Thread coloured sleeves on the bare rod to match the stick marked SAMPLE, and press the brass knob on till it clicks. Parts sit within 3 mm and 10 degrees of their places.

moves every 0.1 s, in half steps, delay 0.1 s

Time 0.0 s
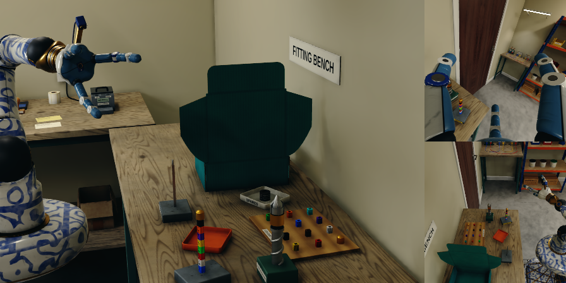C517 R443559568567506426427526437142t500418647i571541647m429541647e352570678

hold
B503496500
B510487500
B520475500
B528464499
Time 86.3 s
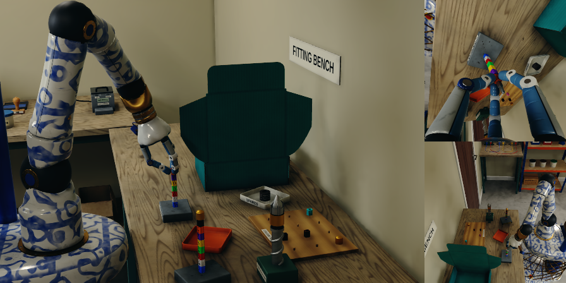C517 R467640654536593506592464515012t500492647i515508647m485508648e426536585

hold
hold
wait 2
R488498496
R475492495
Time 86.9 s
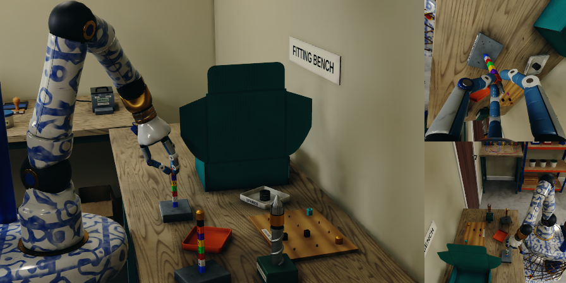C517 R467640654536593506592464515015t500492647i517509647m482509648e426536585

R457484492
R449480486i500501500m500501499e505504462
R464478475m499501499e527512443
R492478463i501501499
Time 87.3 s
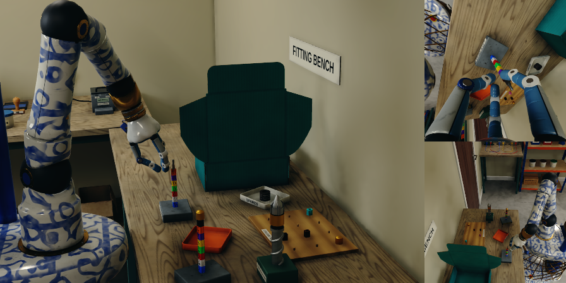C517 R458637651536593506592463516015t500492647i517509647m482510647e425536577

R531488448m500501499
R560498442499498502500e529524433
R581508439498496499500e527526441
R591512442i500501500e521524452
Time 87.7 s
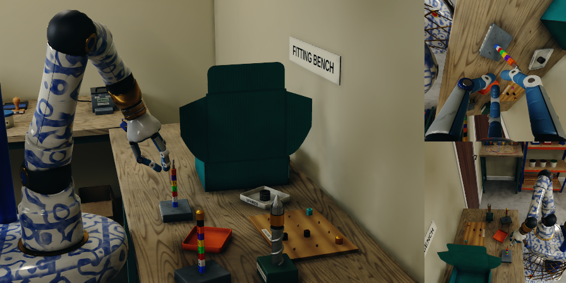C517 R464635642535593506592464516016t500492647i518510646m482510646e430540566

R594516446498498499500e522520462
R595518447498496499500e524520468
R599522449e528522473
R597522451501496498500e531528473
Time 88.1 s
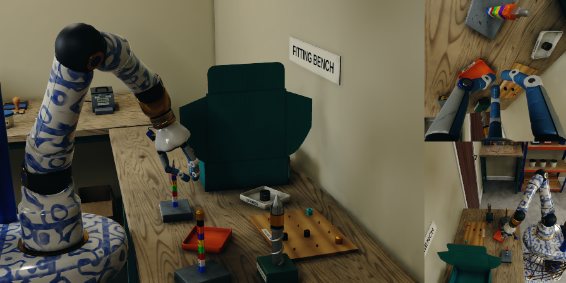C517 R486639629535593507591464519016t500492647i518511646m482511646e437546555

R597524451e535532473
R597526451499496497500e540536474
R598530453e545540477
R597532455499498497500e545544477
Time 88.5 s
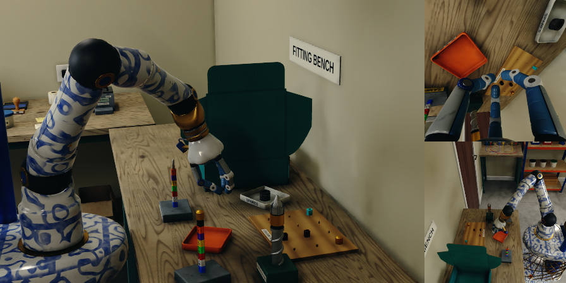C517 R506644619535593509591464521017t500492647i518511646m482511646e446555549

R597536455499498497500e546548479
R592540454499496497500
R583544460
R568546465
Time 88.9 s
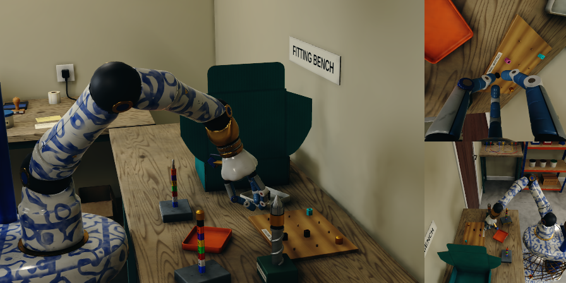C517 R524651610535593509590463523017t500492647i518511646m482511646e453563546

R543540476
R522530489
R508516496
hold
